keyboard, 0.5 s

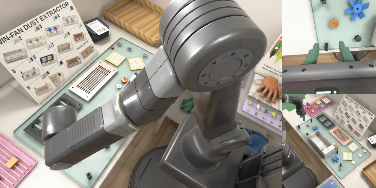R -136 656 198, 0 100 0, 52 0 86, 48. Base. Camera 790, 10 82 57, 99 -12 0

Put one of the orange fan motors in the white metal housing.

> a13 f48 w35
